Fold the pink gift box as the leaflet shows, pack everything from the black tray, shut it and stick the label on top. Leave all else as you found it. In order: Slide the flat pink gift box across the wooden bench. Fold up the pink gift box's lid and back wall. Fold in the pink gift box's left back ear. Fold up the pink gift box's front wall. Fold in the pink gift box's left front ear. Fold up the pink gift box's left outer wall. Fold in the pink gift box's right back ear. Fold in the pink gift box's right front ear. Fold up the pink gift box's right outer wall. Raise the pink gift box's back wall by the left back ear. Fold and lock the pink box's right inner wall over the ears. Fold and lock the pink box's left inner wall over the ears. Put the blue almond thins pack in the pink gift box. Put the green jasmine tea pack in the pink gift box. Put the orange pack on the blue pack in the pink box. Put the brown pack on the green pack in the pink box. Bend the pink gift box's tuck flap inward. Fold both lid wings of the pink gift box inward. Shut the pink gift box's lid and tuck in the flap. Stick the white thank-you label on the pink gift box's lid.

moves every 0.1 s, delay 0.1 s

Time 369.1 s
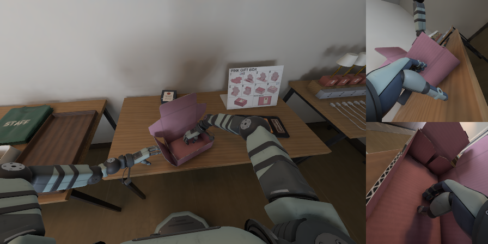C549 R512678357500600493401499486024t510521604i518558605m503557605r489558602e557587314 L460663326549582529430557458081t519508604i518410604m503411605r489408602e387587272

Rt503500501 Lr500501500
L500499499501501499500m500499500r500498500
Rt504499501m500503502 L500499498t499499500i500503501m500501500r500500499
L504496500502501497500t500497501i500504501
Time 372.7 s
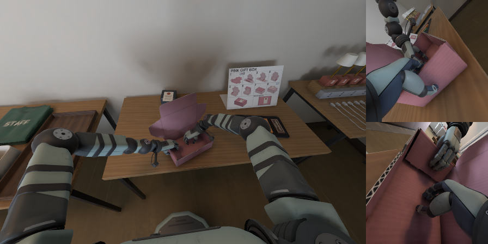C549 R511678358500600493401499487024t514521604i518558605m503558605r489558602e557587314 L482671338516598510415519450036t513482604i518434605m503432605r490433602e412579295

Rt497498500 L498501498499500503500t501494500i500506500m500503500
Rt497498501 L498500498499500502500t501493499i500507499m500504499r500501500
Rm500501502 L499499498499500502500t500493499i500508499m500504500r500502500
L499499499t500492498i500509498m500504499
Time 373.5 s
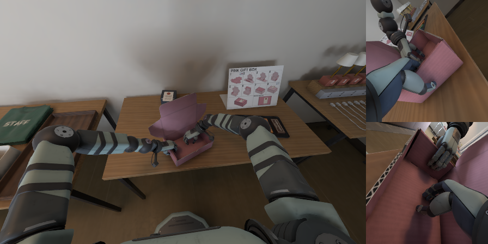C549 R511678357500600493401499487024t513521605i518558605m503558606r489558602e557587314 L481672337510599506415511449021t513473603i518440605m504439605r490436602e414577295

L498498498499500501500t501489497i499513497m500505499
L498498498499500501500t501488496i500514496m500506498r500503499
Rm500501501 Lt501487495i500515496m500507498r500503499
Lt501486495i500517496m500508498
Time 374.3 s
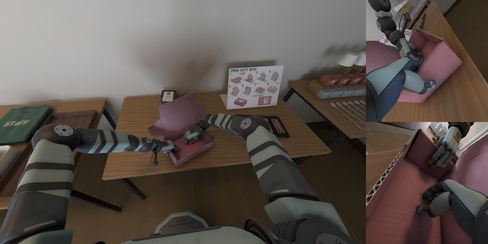C549 R511678357500600493401499486024t512521604i518558605m503559605r489558602e557587314 L480671336508600505414509450019t513472603i518441605m503441605r490440602e414575295

Rt499498500
Rm500499500 Lt502479491i499519494
hold
Rt499498501 Lt502477490i499520493m501509497r500504499
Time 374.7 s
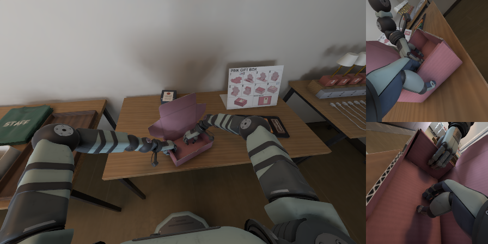C549 R511678357499600493401499486024t512521604i518558605m503559605r489558602e557587314 L480671336508600505414509450018t513472603i518441605m503441605r490441602e414575295

L498498499
L498497498t503474488i500523492m501511497
Rm500498501 L498495498
L499494499t503474487i499523492m500511497r500504499
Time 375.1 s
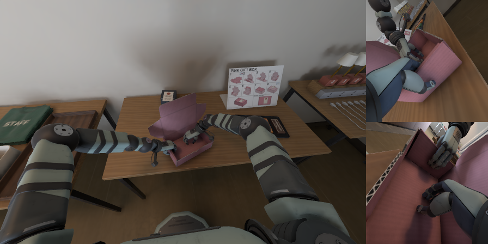C549 R511678357500600493401499486024t512522605i518558605m503559605r489558602e557587314 L480671336507600504414509450015t513470603i517443605m504442605r489442602e414575295

Rt499497500 L500494499t503474487
L500494499
Lt503477488i501518493m500507498r500502500
Rt500499500 Li501519492m500508497
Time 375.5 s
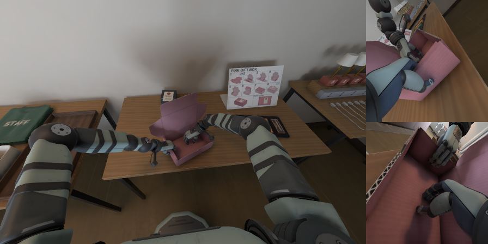C549 R511678357500600493401499486025t512520605i518558605m503556605r489558602e557587314 L479670336507600504414509450004t512465602i515449604m503448604r489446601e414574295

Rm500501501
Lt503475486i498520491m501509496r500502500
Rm499502501
Rt500500501
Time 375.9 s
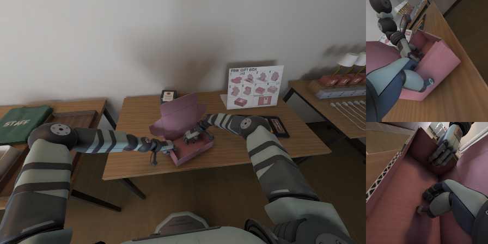C549 R511678357500600493401499486025t512520604i518558605m504557605r489558602e557587314 L479670336508600505414509450004t513465602i520450605m504449604r489447601e413574295

Lm500508497r500503499
hold
Rt500499500 L501498498t501476488i494518492m499507497
Rm500502502 L502503498499500501500t500481492i494515494m500505498r501501500
L502509499t499486494i495513495m500504498r501500500
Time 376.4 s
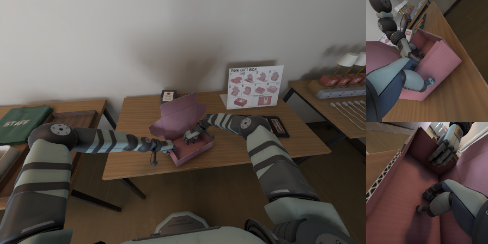C549 R512678357500600493401499486024t513521605i518558605m503557605r489558602e557586314 L479670336507600505414509449004t514466603i520450605m504450604r489449601e413574295

L502513500499500502500t499490496i498509497m500502499
L501516500499500502500t499493498i499505498m499500500
L500519500t500494499i500504499m500499501r499499501
Rm501503501 L500518500
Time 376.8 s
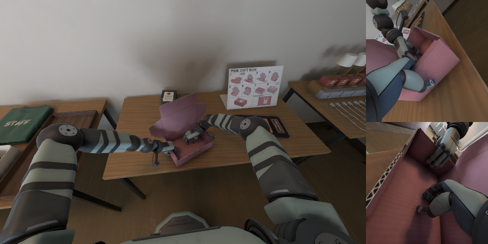C549 R512678358500600494401499487024t512521604i518558605m503557605r489558602e557587315 L480674337506600503414507449006t512469604i517451605m503450604r490449601e416576297

L500514499499500501500t501493498
L500513499t502493498i500502499r500501500
L499513498t502495498i500501499
L499512498t501495498m500499500
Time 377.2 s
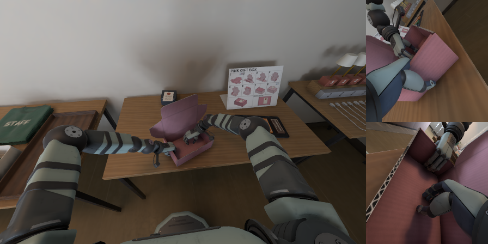C549 R512678358500600494401499487024t512521604i518558605m503557605r489558602e557588315 L481677338505600503414506449008t512471605i517453604m504449605r489448602e417579298

Lt501493498
Lt501489497i500502500m500501500r500501500
Lt502484495i500505499m500503499r500502500
Lt502481493i500507497
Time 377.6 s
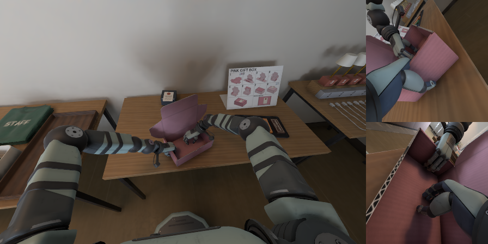C549 R512678358500600494401499487024t512521604i518558605m504557605r489558602e557588315 L480677338505600504414506449008t512471604i517453604m504449605r489449602e417579298

Rm500503501 Lt502483494i500506498r500502499
R502500497499498500500t501499501m500503502 L499508498t503477490i499509496m500503499r500503499
R502490497500494500500 L499503498t504473487i499512495m500504498
R502475499501490501500 L499500498
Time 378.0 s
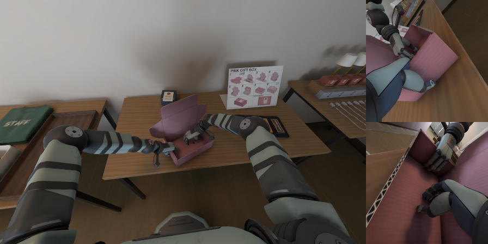C549 R512678357500600493401499485025t512520605i518558605m503559606r489558602e557587315 L480677337505600503414506449005t512470604i517453604m504452604r489452601e417579297

R502459500502486502500t500501499m500499499 Lr501502499
R503451498503483502500t500501499 L500501502500502500500t503476489
R502447497503481502500m500498498 L501500510500507500500t503478490i499512495m500503499
R507449498503484502500t500497500i500503500m500502499r500503500 L502501518500512499500t503479491i499511495m500502499r500501500
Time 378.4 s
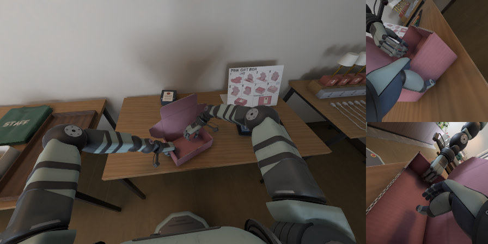C549 R512661357499600497407498464024t513521604i518558605m503559606r489558602e558576315 L480677337504600502413505451004t513469604i518453605m504452604r490452601e417578297

R517453498t500494500i500506500m500506500r500506500 L504501525500515499500t502481492
R529460497501502501500t500491500i500509500m500509500r500509500 L504501528500516500500t502482493i500510496m500502499
R539466496500511502500t500489500i500510500m500510500r500510500 L506501528501517500500
R544472496499516502500t500488500i500511500m500511500r500511500 L507501526501516500500t502483493m500501499
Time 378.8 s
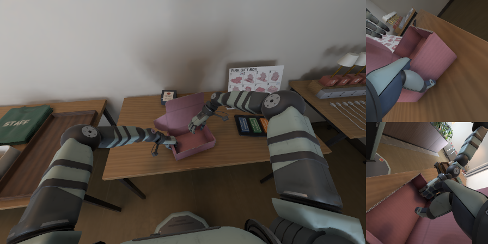C549 R521643356497600499409497458039t513514604i518565605m503565605r489566602e564560312 L482677348505600501405505470005t513469604i517452605m503452604r490452601e425581299

R546474496499518502500t500488500i500511500m500511500r500511500 L506501523500514500500i499509496
R545475496499518501500t500491500i500509500m500509500r500509500 L504501516500510500500t501490497i499505498m500501500
R545475496499519501500m500505500 L502501507t500499500i500501500m500501500r500501500
R545474495499519501500 Lt500501500i501500500m500499500r500499500
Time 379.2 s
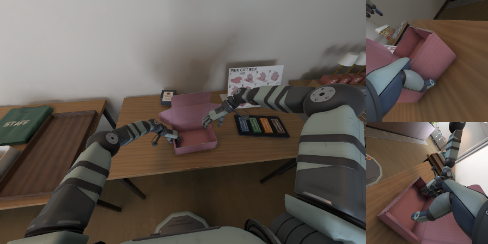C549 R539632355494600499402494483065t513501605i518578605m503578605r489579603e580550303 L484676357505600500401505488006t513470604i517452605m503451604r490452601e436590300

R545473495499519501500 L498501498500500499500i501499500
R545473495499518501500 Lt500500499i500499500m500498500r500498500
R545474496499518501500 Li500499500m500498500r500498500
R544474495500518501500e525495470 Lt500504500i500496500m500496500r500495500
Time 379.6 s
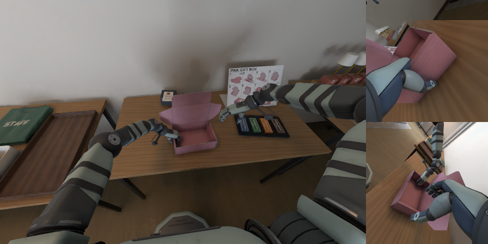C549 R558621353491600500401491510067t513500604i518579605m503579605r489580603e594543291 L484676358505600500401505489009t513472604i518450605m503450604r490451601e437591300

R544474495500519501500 Lt500509500i500492500m500491501r500491500
R539476495499517501500 Lt500510500i500492500r500491501
R531481496499513501500 Lt500506500i500494500m500495501
R520487497500509500500 L498497499t500502500
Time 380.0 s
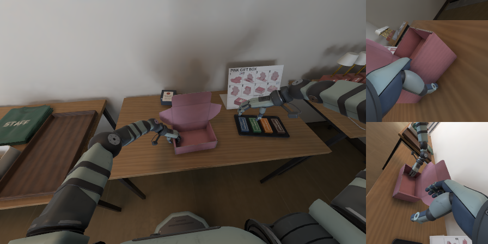C549 R576611352489599502407489535067t513500604i518579605m503579605r489580603e604541278 L483676358505600500401505489026t513481604i518443605m503442605r490442602e437591300

R508494498 L498486499
R501498499 L498472499
L499458499
L500451498
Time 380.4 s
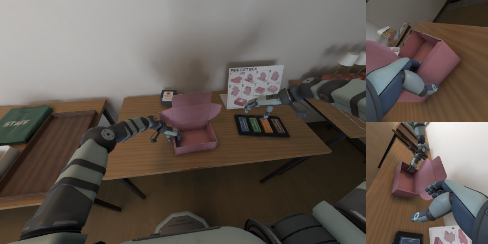C549 R580609352489599503409489540067t513500604i518579605m503579605r489580603e606540274 L483669357505600500401505488028t513481604i518441605m503441605r490440602e435585301

L498446498
L490449495500499499500t500504500i500496500m500496500r500496500e481465495
L475457492500496499500t500507500i500492500m500492500r500492500
L461466488501494498500t500507500i500492500m500492500r500492500
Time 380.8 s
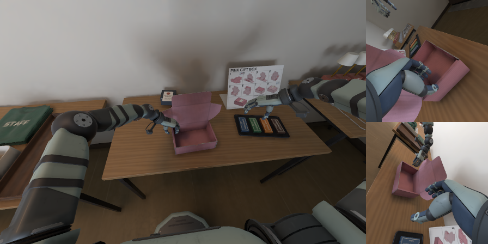C549 R580609352489599503409489540067t513500604i518579605m503579605r489580603e605540274 L481648357506600501401506487032t513483604i518438605m503439605r490438602e428568300

L454473485501493498500
L452476484500493498500
L452476485500493498500
L452476485501493498500
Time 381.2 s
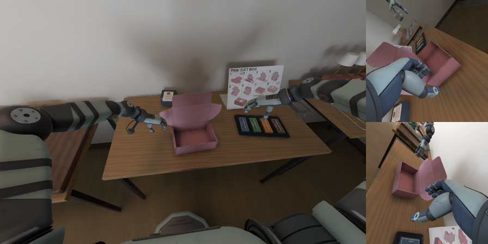C549 R580609352489599503409489540067t513500604i518579605m503579605r489580603e606540274 L463636351508600503403509477044t513489604i518432605m503432605r490432602e412556291

L453477485501492498500
L452477484500492498500
L452477484500493498500e470493468
L452477485501493498500
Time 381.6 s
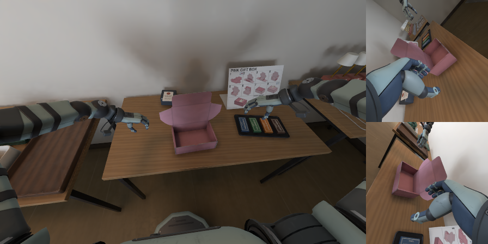C549 R580609352489599503409489540067t513500604i518579605m503579605r489580603e606540274 L443627345511599505407512466044t513489604i518432605m503432605r490431602e398548278

L451477485501492498500
L452477485500492498500
L452476484500493498500
L453476484501493498500
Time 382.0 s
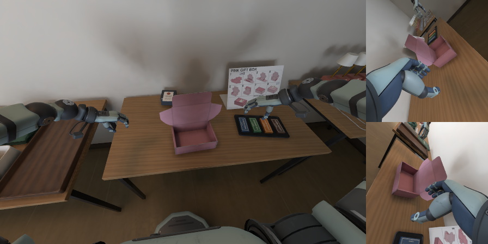C549 R580609352489599503409489540067t513500604i518579605m503579605r489580603e606540275 L423617339514599508412516456044t513489604i518432605m503432605r490431602e387546263

L453477484501492498500
L453477485500492498500
L454477485500493498500
L459479486500494499500
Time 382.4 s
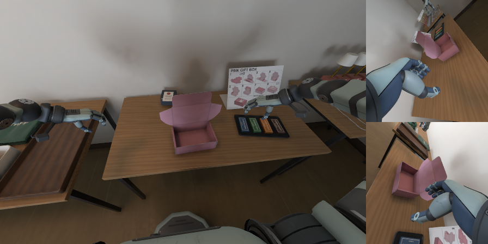C549 R580609352489599503409489540067t513500604i518579605m503579605r489580603e606540275 L404608333516598511418519447044t513489604i518432605m503432605r490431602e381545250

L468484489501495499500
L480490493
L491495496500498500500
L498498498
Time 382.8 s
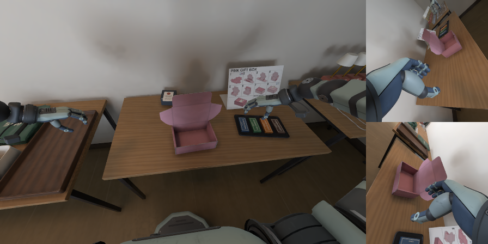C549 R580609352489599503409489540067t513500604i518579605m503579605r489580603e606540275 L392602329517598513421521442044t513489604i518432605m503432605r490431602e380545243

hold
hold
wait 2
R501499499 L500499498
hold
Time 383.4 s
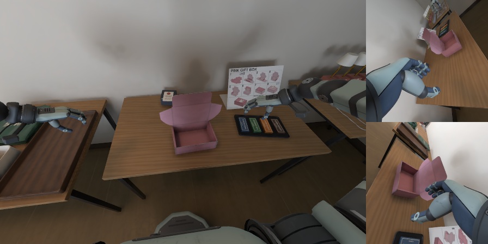C549 R580609352489599503409489540067t513500604i518579605m503579605r489580603e606540275 L392602329517598513422521442044t513489604i518432605m503432605r490431602e380545242

hold
hold
B501498500
B503491500
B507481501
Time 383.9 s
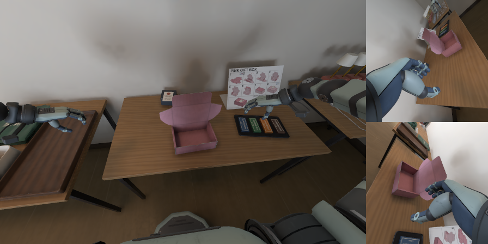C549 R580609352490599503409489540067t513500604i518579605m503579605r489580603e606540275 L392602329517598513422521442044t513489604i518432605m503432605r490431602e380545242

B512470502
B516460502
B519451502
B521445502
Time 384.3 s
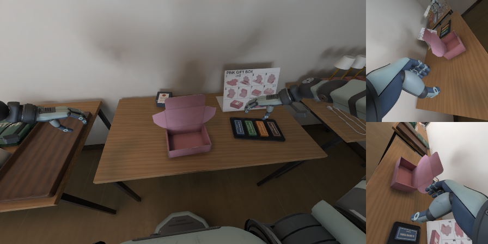C549 R581609353490599503409489540067t513500604i518579605m503579605r489580603e605541275 L393602330517598513422521442044t513489604i518432605m503432605r490431602e379545242

B523440503
B524438503
R500499498500500500500 B525437503
B525438503
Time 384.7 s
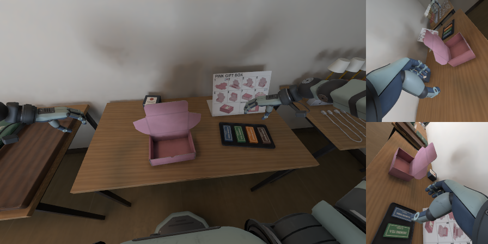C549 R580609352489599503409489540067t513500604i518579605m503579605r489580603e603540274 L392602329517598513422521442044t513489604i518432605m503432605r490431602e377545241

B524440503
R500499499 B521445503
B518452502
B515461502
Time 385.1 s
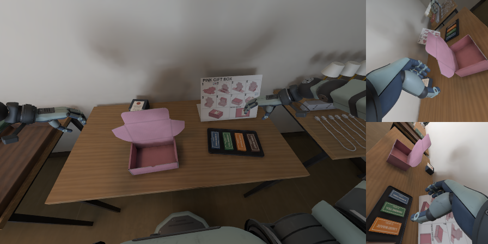C549 R580610352489599502409489540067t513500604i518579605m503579605r489580603e603540273 L392602329516598512422521442044t513489604i518432605m503432605r490431602e376545240

R496497496 L496500496 B512470502
B508480501
hold
hold
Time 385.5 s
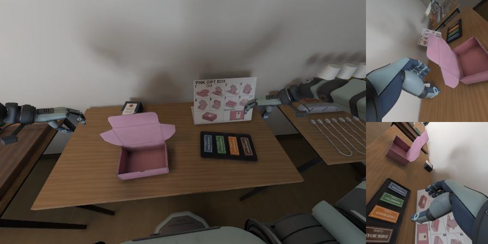C549 R580609352489599502409489540067t513500604i518579605m503579605r489580603e605540274 L391602329517598513422521442044t513489604i518432605m503432605r490431602e378545241

hold
hold
hold
hold
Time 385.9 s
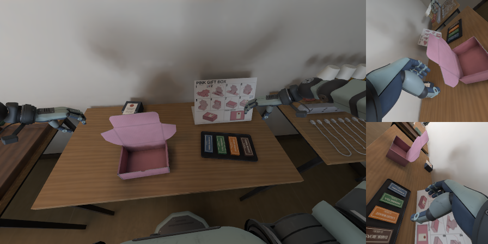C549 R581609352490599503409489540067t513500604i518579605m503579605r489580603e607540275 L392602329517598513422521442044t513489604i518432605m503432605r490431602e380545243

hold
hold
hold
R499499498
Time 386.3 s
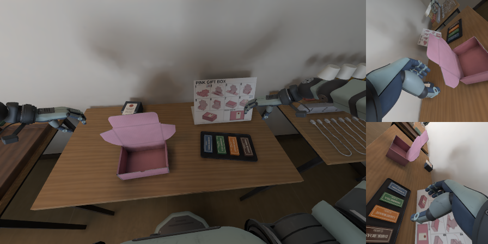C549 R580609352489599502409489540067t513500604i518579605m503579605r489580603e606540275 L392602329517598513422521442044t513489604i518432605m503432605r490431602e379545242

R500504499e499505502 L500504499e500505502
R501512499e499513502 L501511499e500513502
R501520499e500521502 L501520499e500520502
R500525499e500524502 L500525499e500523502
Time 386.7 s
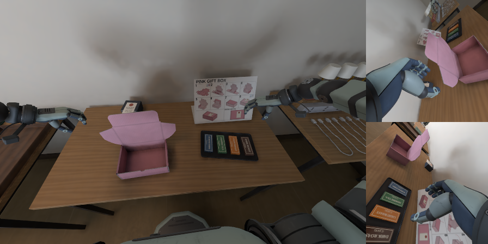C549 R580610352489599502409489540067t513500604i518579605m503579605r489580603e606539275 L392602329517598513422521442044t513489604i518432605m503432605r490431602e380544242

R500526499e500524503 L500526499e500524503
R500523498e499523502 L500524498e500523502
R500518498e499521501 L500518498e501521501
R500511498e499516500 L500510498e501516501
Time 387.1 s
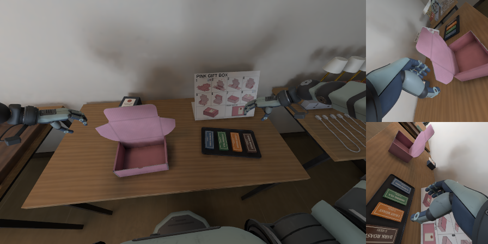C549 R580611352489599502409489540067t513500604i518579605m503579605r489580603e606540275 L392604329517598513422521442044t513489604i518432605m503432605r490431602e379544242

R500503499
hold
hold
hold
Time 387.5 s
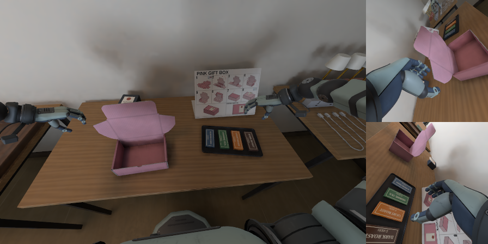C549 R580609352489599502409489540067t513500604i518579605m503579605r489580603e606540275 L392602329517598513422521442044t513489604i518432605m503432605r490431602e380545242

hold
R492506499500498500500
R483513500500496499500
R472521501500494498500
R464526501500493497500
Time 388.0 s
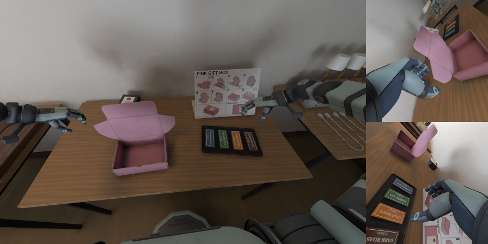C549 R577612352490599502408490538067t513500604i518579605m503579605r489580603e605541277 L392602329517598513422521442044t513489604i518432605m503432605r490431602e379545242

R459529501500492497500
R457530500500491497500
R458531500500491497500
R458531501500492498500
